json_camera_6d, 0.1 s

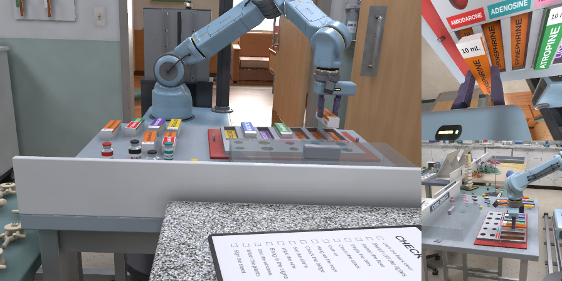R 307 -76 1109, -3 95 30, -100 -2 -5, 29. Base. Camera 1189, 3 -95 -30
{"arm": {"position": [0.307, -0.076, 1.109], "rotation": [0.038, 0.300, -0.953, -0.999, -0.021, -0.047], "gripper": 0.029}, "base": [0.000, 0.000, 0.000]}

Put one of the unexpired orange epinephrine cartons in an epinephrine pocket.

{"arm": {"position": [0.328, -0.057, 1.111], "rotation": [0.036, 0.299, -0.953, -0.999, -0.018, -0.044], "gripper": 0.027}, "base": [0.000, 0.000, 0.000]}
